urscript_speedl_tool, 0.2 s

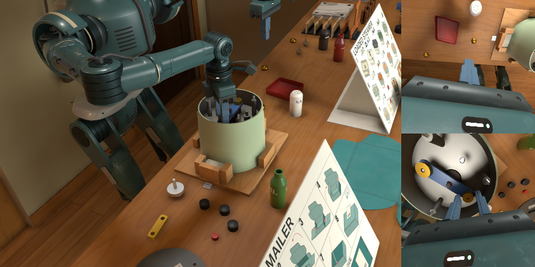R 2 596 873, 0 100 0, 31 0 -95, 34. L 162 504 1183, 0 100 1, -63 0 -77, 0. Base. Camera 761, -6 60 80, 100 10 0

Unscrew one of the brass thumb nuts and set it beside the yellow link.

speedl(in_tool([0.000, 0.001, 0.002, 0.00, 0.00, 2.23]), a=5) # right
rq_move(177) # right
speedl(in_tool([0.000, 0.000, 0.000, 0.00, 0.00, 0.00]), a=5) # left
rq_move(254) # left
set_base([0.000, 0.000, 0.00])
